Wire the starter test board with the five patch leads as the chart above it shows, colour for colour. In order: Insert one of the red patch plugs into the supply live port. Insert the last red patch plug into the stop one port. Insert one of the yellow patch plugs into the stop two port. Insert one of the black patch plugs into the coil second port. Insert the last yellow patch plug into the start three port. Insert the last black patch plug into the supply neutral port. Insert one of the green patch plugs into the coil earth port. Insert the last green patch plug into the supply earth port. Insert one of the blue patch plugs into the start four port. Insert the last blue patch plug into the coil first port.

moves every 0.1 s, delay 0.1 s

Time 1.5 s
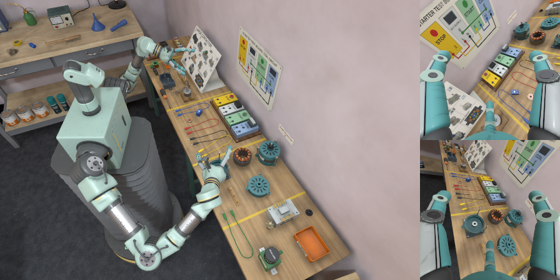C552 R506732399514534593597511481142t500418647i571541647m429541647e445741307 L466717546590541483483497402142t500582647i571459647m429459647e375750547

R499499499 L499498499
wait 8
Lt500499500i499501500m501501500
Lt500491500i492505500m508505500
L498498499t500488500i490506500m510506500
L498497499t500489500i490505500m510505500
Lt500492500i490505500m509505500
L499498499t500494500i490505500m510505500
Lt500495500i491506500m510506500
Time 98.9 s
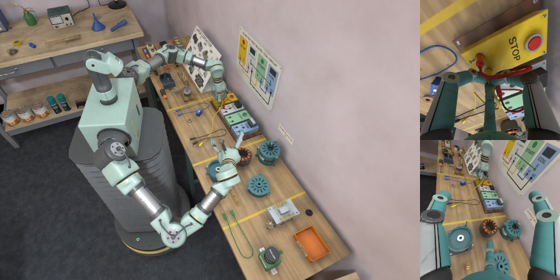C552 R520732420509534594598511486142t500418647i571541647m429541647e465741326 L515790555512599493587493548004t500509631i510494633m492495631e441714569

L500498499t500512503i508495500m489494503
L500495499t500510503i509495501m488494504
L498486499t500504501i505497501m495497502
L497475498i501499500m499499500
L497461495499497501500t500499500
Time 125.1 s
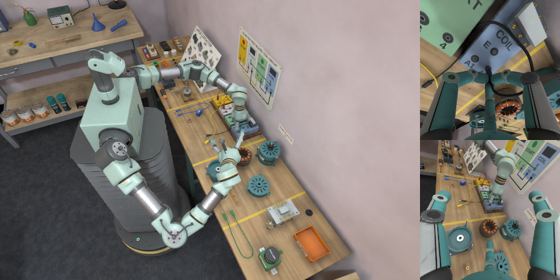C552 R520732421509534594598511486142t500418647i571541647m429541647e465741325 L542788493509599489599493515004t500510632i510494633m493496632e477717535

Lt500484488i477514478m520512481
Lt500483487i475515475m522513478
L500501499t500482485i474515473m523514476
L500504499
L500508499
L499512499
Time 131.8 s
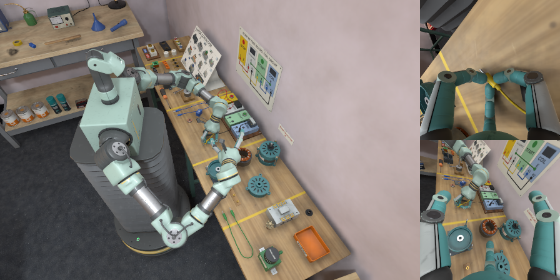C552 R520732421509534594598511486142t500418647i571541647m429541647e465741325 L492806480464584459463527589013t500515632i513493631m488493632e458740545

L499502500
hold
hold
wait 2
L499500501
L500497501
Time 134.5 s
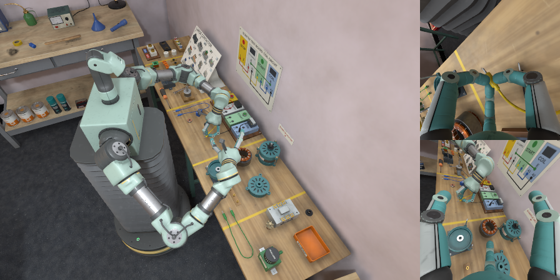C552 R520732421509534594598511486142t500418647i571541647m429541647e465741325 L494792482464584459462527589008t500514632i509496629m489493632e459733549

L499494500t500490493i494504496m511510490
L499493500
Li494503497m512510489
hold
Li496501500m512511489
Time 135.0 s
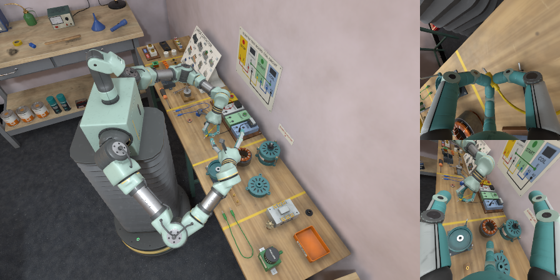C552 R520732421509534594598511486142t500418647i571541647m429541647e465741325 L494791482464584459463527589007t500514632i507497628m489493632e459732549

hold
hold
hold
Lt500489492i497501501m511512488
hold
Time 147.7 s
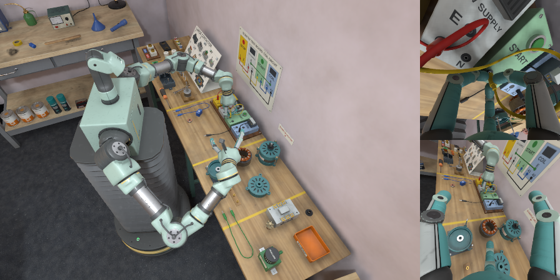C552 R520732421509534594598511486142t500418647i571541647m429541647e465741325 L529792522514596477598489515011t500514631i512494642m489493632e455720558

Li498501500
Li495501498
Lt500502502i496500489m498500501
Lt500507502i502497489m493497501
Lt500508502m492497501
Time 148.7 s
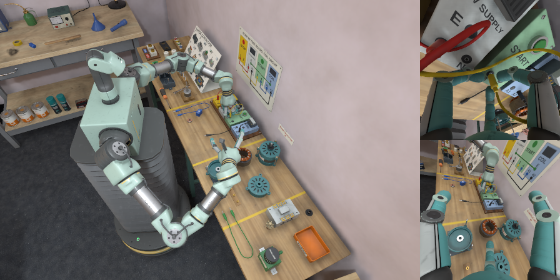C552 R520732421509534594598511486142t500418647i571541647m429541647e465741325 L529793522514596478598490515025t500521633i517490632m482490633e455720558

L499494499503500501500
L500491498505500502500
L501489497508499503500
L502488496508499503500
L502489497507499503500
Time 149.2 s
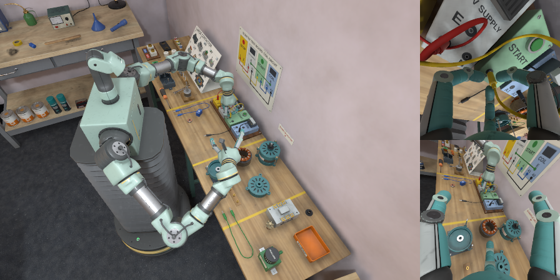C552 R520732421509534594598511486142t500418647i571541647m429541647e465741325 L529791522512598483598491515023t500520632i517490632m483490633e457718557

hold
L499496499502500501500
hold
hold
hold
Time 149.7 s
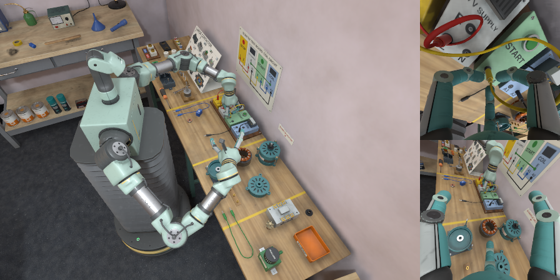C552 R520732421509534594598511486142t500418647i571541647m429541647e465741325 L529788522509599489599493515023t500520632i517490632m483490633e460716556

hold
hold
L499499499
L499499498
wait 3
Lt500496500i496502500m504502500
Lm504503500
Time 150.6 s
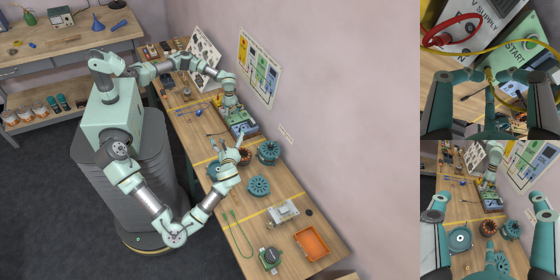C552 R520732421509534594598511486142t500418647i571541647m429541647e465741325 L530788521509599489599492515023t500520632i517490632m483490633e460716556

Lt500496500i496502500m504503500
Lt500496500i496503500m504503500
Lt500496500i496503500m505502500
Lt500496500i496503500m505502500
Lt500496500i498501500m505503500
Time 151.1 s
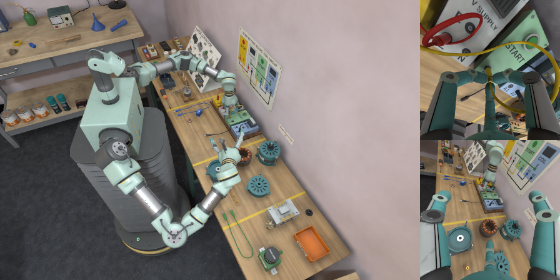C552 R520732421509534594598511486142t500418647i571541647m429541647e465741325 L529788521509599489599493515009t500513632i511494633m490494633e460716556

Lt500498500i500500499m505503499
Lt500496498i494503496m506504496
L499499500t500489492i484509488m514509487
Lt500486489i480511483m519511482
Lt500485489i479512481m520512480
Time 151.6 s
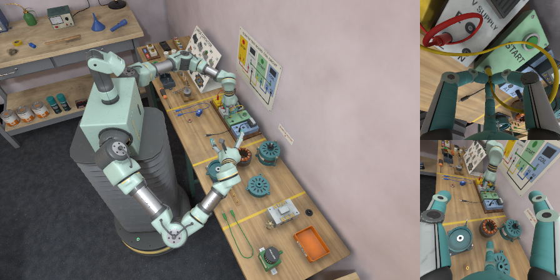C552 R520732421509534594598511486142t500418647i571541647m429541647e465741325 L529788521509599489599493515005t500510632i510494633m491495634e460716556

Lt500485488i477513478m522513477
Lt500483486i475514475m524514474
Li474515474m525514473
L500502500
L500506500500500500500t500483486
L500510500
L500514500
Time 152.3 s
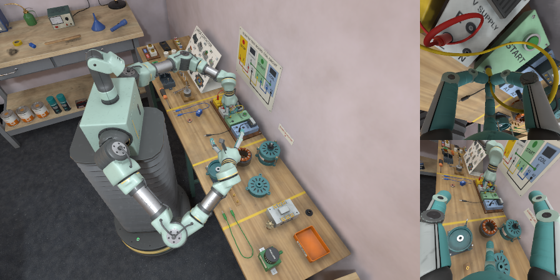C552 R520732421509534594598511486142t500418647i571541647m429541647e465741325 L529788521509599489599493515005t500509632i510494633m491495634e460716555

L500516500
L500518501
L499515500
hold
hold
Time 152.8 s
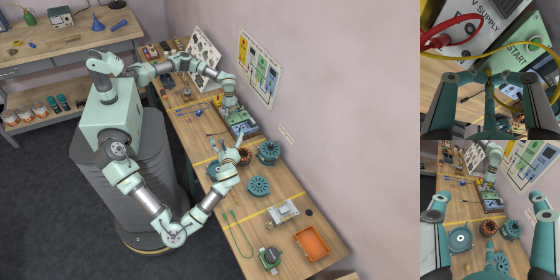C552 R520732420509534594598511486142t500418647i571541647m429541647e465741326 L529790522509599489599493515005t500509631i511493633m491494634e461717555

hold
L499510500t500485489i476514478m523514476
L499506500t500495496i487508489m512507488
L499503500t500507501i502500498m497499497
L499499499t500511502i507496500m491496499
L499497499t500512503i509496501m490495500
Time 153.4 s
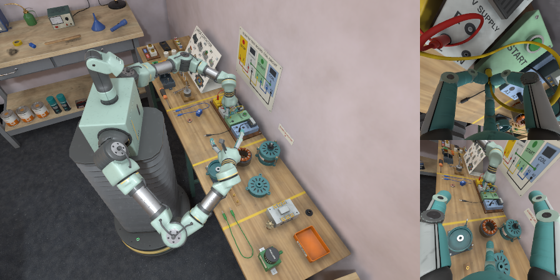C552 R521733421509534594598511486142t500418647i571541647m429541647e465741325 L530791522508599489599493515008t500512630i511493631m490494631e461717554

L498494499t500507502
L497487500t500502501i503499501m497498501
L498478499500499500500
L498464499500496503500t500499500i499500500m501500500
L498454497500492506500
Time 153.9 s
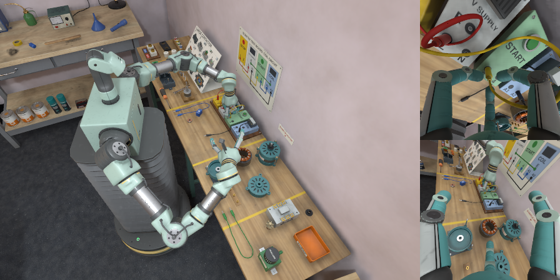C552 R520732421509534594598511486142t500418647i571541647m429541647e465741325 L530788521509599489599493515027t500521633i519490633m481489633e460715556

L497449495500485512500
L495450492501479517500
L491457488502474520500
L488466484503472521500
L483481478505471521500
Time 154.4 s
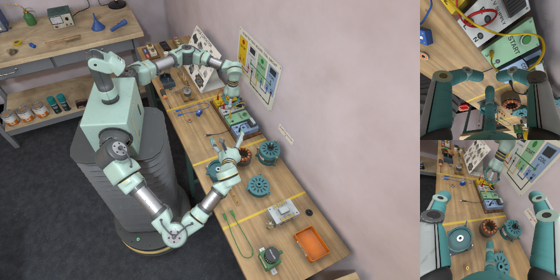C552 R520732421509534594598511486142t500418647i571541647m429541647e465741325 L528768519494599490592510538025t500521633i518490633m482489632e466704552

L478494473506471522500
L474507468508472522500
L471514465509473522500
L470521464511474521500
L469528465511475520500
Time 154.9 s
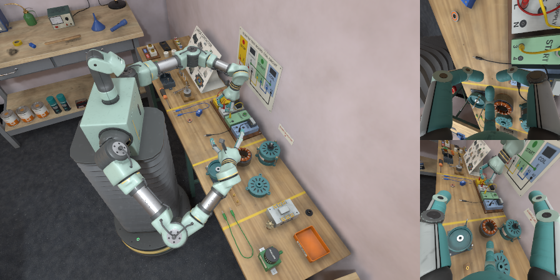C552 R520732421509534594598511486142t500418647i571541647m429541647e465741325 L518766508467594491561529573025t500521633i518490633m482489632e474703543

L470541471510479517500
L472552479508484513500
L478555488506490508500
L483550494504494505500
L488538498
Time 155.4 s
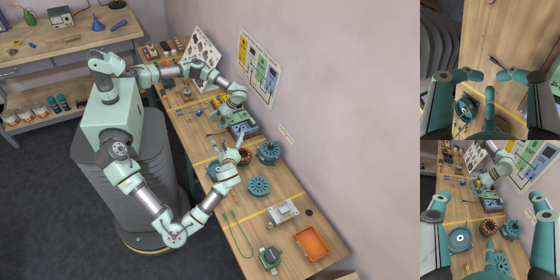C552 R520732420509534594598511486142t500418647i571541647m429541647e465741325 L506784496448585491530528591025t500521633i518490633m482489632e477716536

L491527499
L495514499
hold
L499500500
hold
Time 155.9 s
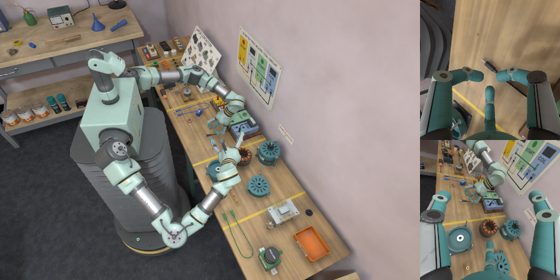C552 R520732421509534594598511486142t500418647i571541647m429541647e465741325 L503795496446584491527527592025t500521633i518490633m482489632e476724534

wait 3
L498498501
hold
hold
L499499501
hold
hold
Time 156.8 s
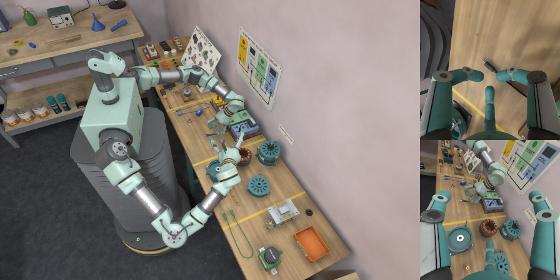C552 R520732421509534594598511486142t500418647i571541647m429541647e465741325 L503795496446584491527527592025t500521633i518490633m482489632e475724534

L494506498
L489513497
L481522496
L478526496500499500500
L481524496
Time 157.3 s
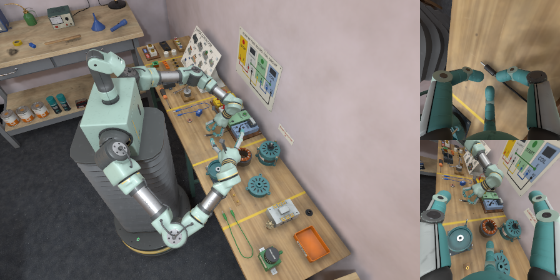C552 R520732421509534594598511486142t500418647i571541647m429541647e465741325 L499800495446584491527527592025t500521633i518490633m482489632e474726534

L487518498
L493510499
hold
hold
hold
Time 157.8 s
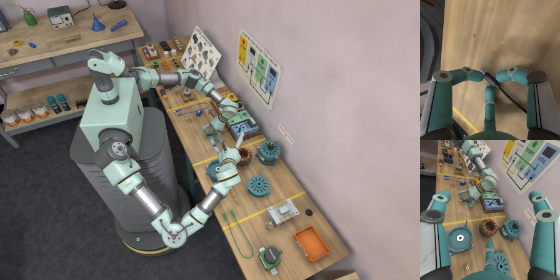C552 R520732420509534594598511486142t500418647i571541647m429541647e465741325 L495806494447584491526527593025t500520632i518490633m482489632e471731536

Lt500495500i496503500m504503500
hold
Li496502500
Lt500496500i495502500m504503500
Li495502500
Lt500501500i499500500m500501500
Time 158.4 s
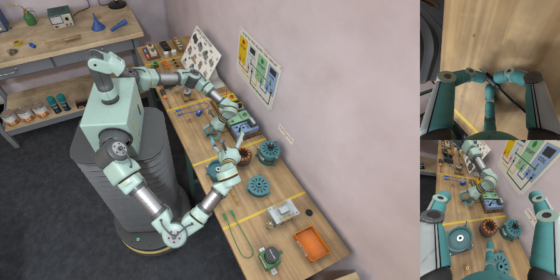C552 R520732421509534594598511486142t500418647i571541647m429541647e465741325 L495806494447584491526527593015t500515632i513492633m487492632e471731536

L498501500t500500499i497502498m502501498
Lt500498498i496503497m504502497
hold
Li498501499
L498501500i499500501
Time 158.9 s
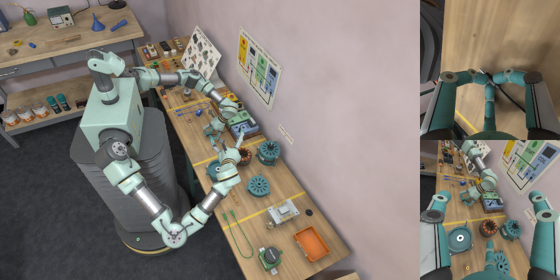C552 R520732421509534594598511486142t500418647i571541647m429541647e465741325 L495806494446584491526527592011t500515632i510494630m488492632e471731535

L498502500i500500501m503503498
hold
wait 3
L499500501
L499497501i501500502m502504497
L500491501
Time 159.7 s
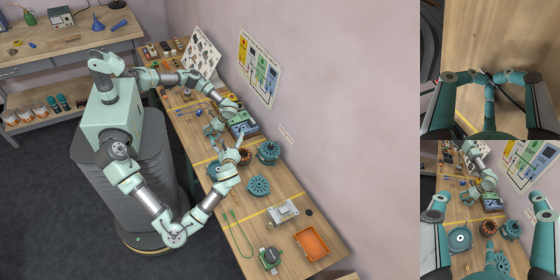C552 R520732420509534594598511486142t500418647i571541647m429541647e465741325 L495806494446584491526527593011t500514632i510494630m488492632e471731535

L502484501
L502482500i501499501m501503498
Lt500499499m501503499
L499494500
Li499500499m501502499
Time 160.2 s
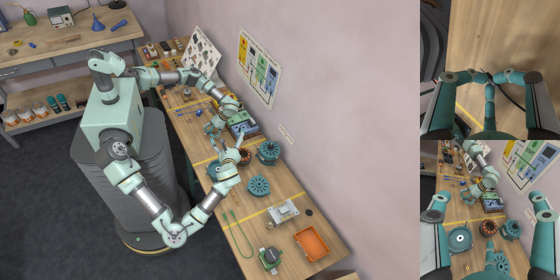C552 R520732421509534594598511486142t500418647i571541647m429541647e465741325 L496802494446584491527527592012t500515632i512494632m488493632e472729536

hold
hold
L501489500t500497499i498501499m503503498
L503479501t500497498i497502498e505492499
L504472501t500496498m504503497e505488501
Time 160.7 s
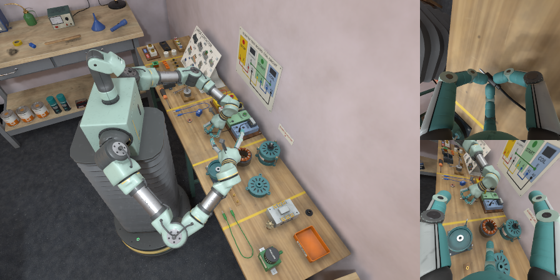C552 R521732421509534594598511486142t500418647i571541647m429541647e465741325 L496801494446584491527527592012t500515632i511494631m487493632e472728537

L504473501i498501499m504504497
L502482501t500495497i498501499m505505496
Lt500495497i497502499m506506495
Lt500494496
hold
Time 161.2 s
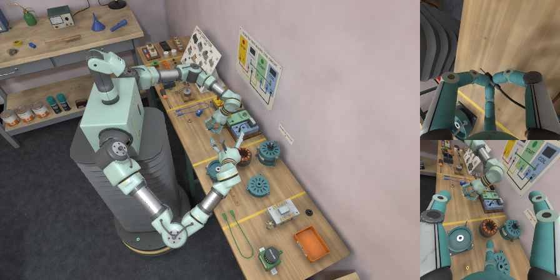C552 R520732421509534594598511486142t500418647i571541647m429541647e465741325 L498792495446584491527527592009t500514632i508495629m488493632e473724538

Li499500500
Li500500501m507507494
L498497500t500492494i497502498m510509491
L498494500t500490493i495503497m512510490
L499493500m512510489
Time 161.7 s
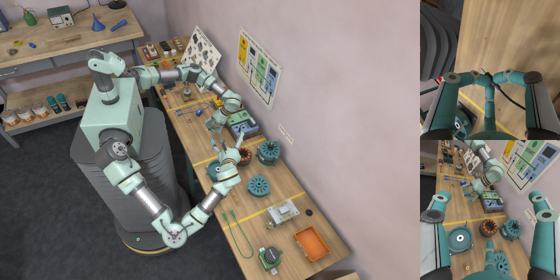C552 R520732421509534594598511486142t500418647i571541647m429541647e465741325 L498792495446584491527527592008t500514632i507496628m488493632e473724538

Li496502499m512511489
L499497500t500489492i499501502
Li501500504
hold
Lt500489491i502499504m512512487
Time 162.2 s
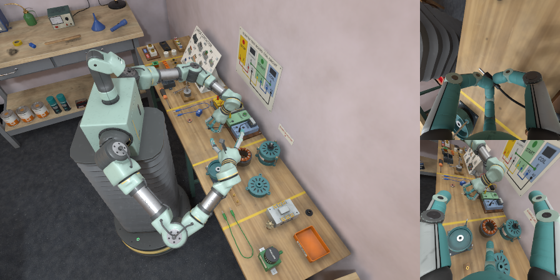C552 R520732421509534594598511486142t500418647i571541647m429541647e465741325 L498791495446584491527527592005t500514632i503498625m488493632e473723538

hold
Li503499505m512513487
hold
hold
hold
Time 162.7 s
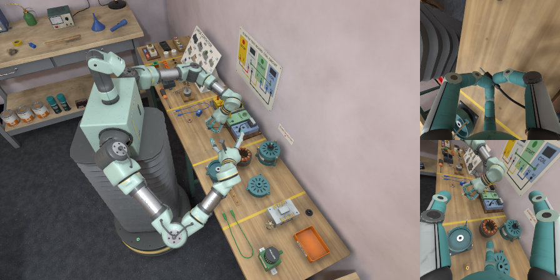C552 R520732421509534594598511486142t500418647i571541647m429541647e465741325 L498791495446584491527527592006t500514632i504498626m488493632e473723538

hold
Lt500488490i506497506m512513486
Li498501503
Li494504501
Li494504501
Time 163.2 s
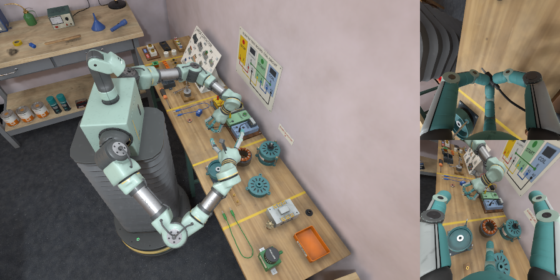C552 R520732421509534594598511486142t500418647i571541647m429541647e465741325 L498791495446584491527527592009t500514632i509495631m488493632e473723538

Li494504500
Li494503500
Li494503500
hold
hold
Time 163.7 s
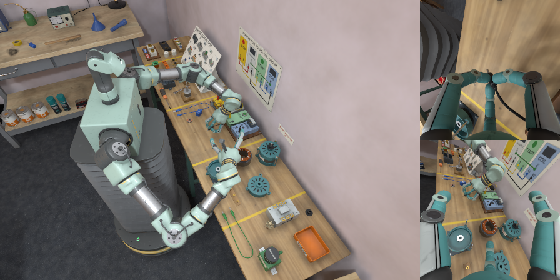C552 R520732421509534594598511486142t500418647i571541647m429541647e465741325 L498791495446584491527527592008t500514632i507496637m488493632e473723538

hold
hold
hold
L501492504499502496500
L503484508498504492500
L507472515496508486500
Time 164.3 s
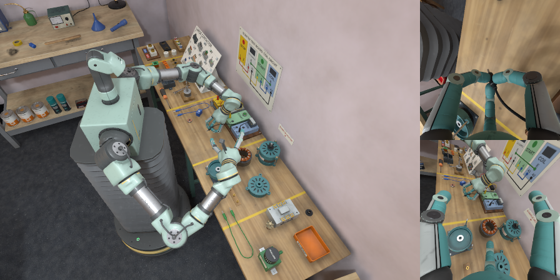C552 R521732421509534594598511486142t500418647i571541647m429541647e465741325 L498791495447584491527527592008t500514632i507496638m488493632e473723539

L509464520494510482500
L513458527493514478500
L516457533493516474500
L521465539494518472500
L524476545495519470500
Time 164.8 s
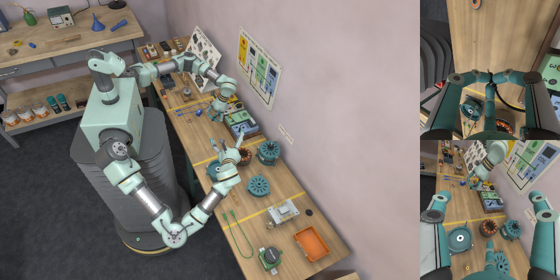C552 R520732421509534594598511486142t500418647i571541647m429541647e465741325 L504777504470595490549524584008t500514632i507496638m488493632e465713552

L527489550497519470500
L529499554499519470500
L529509554501518471500
L528517550502516473500
L520527536502511481500
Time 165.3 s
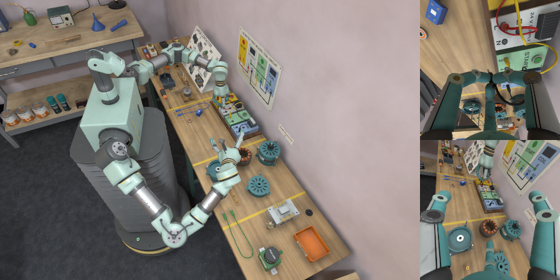C552 R520732421509534594598511486142t500418647i571541647m429541647e465741325 L517772525510599488576500565008t500514632i507496638m488493632e449710565

L511535520501506489500
L503534507
L500527501500501498500
L499514499
hold
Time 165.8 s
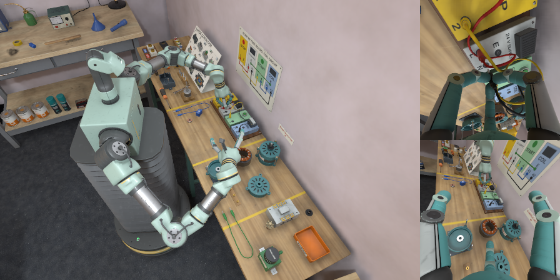C552 R521732421509534594598511486142t500418647i571541647m429541647e465741325 L523785535526596488581485557008t500514632i507496638m488493632e443717568

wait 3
L499499499
hold
hold
L499499498
hold
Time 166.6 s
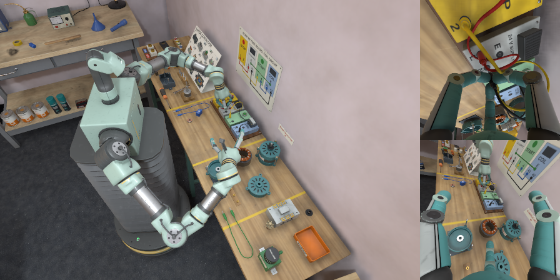C552 R520732421509534594598511486142t500418647i571541647m429541647e465741325 L523787535526596488581485557008t500514632i507496638m488493632e443718567

hold
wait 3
L499500500500500501500
L499502500
L499503500
L499503500
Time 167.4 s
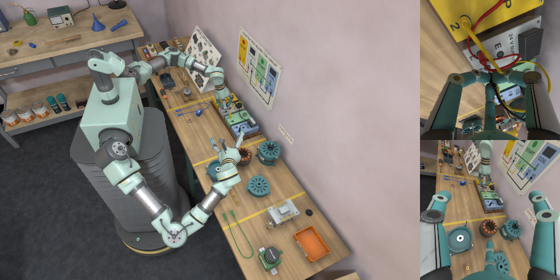C552 R520732421509534594598511486142t500418647i571541647m429541647e465741325 L523787534526596488581486557008t500514632i507496638m488493632e443718567

L499503500
L499503500
L499504499
L499504499
L499503500
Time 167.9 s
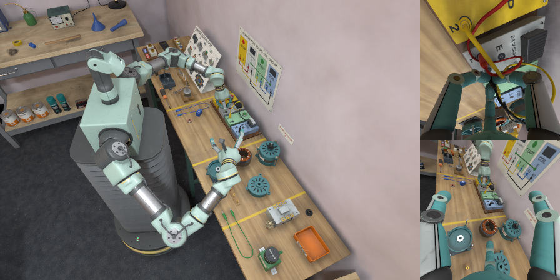C552 R520732421509534594598511486142t500418647i571541647m429541647e465741325 L523789535526596488581486557008t500514632i507496638m488493632e443719567

hold
L499502500
L498502499
L498503498
L498503498i504498504
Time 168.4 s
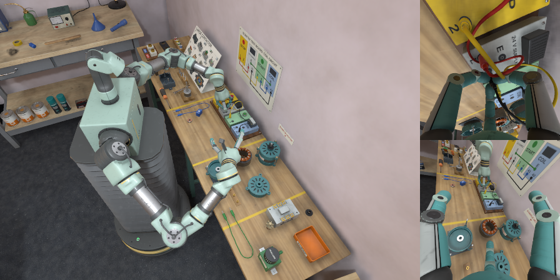C552 R520732421509534594598511486142t500418647i571541647m429541647e465741325 L523790535526596488581485557008t500514632i507496638m488493632e443719567

L500504498i506497505
L500504499i508496506
L499505500i508496505
L497505501i501499501
Li497501498
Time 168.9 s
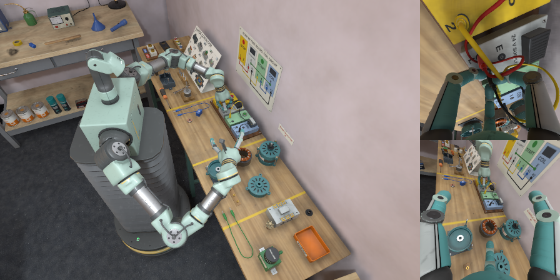C552 R521732421509534594598511486142t500418647i571541647m429541647e465741325 L524791534526596488581485556013t500513631i515492644m488492631e444720566

Li496502497
hold
L497501500501500501500
hold
hold
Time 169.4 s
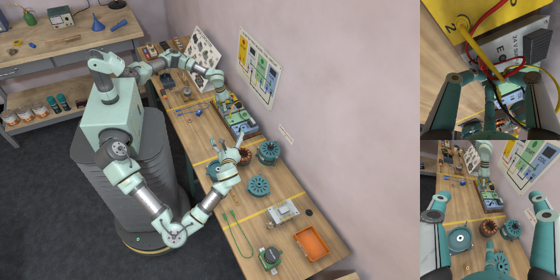C552 R520732421509534594598511486142t500418647i571541647m429541647e465741325 L524792534526596488581485556011t500513631i512493642m488492631e444720566

Lt500503502i502499491m498500502
Lt500508503i505497491m494497502
Lt500509502m493497502
Lt500507502m494497502
Lm498499500
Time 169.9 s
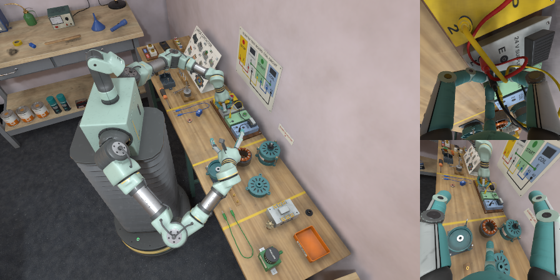C552 R520732421509534594598511486142t500418647i571541647m429541647e465741325 L523792534525596488581485556021t500520633i515491633m484491633e444720566

Lm501500500
hold
L499497499500500501500t500499499
L500495499501500503500
L502491499503500506500t500498499
L503489498504500509500t500498500
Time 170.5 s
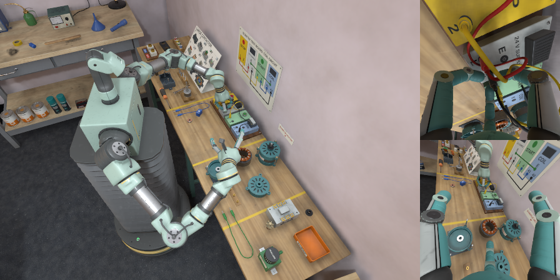C552 R520732421509534594598511486142t500418647i571541647m429541647e465741325 L523792534524596489581486556025t500522633i517490633m483490633e444720566

L503488498504500509500t500498500
L502491497504500508500
L501493498
hold
hold
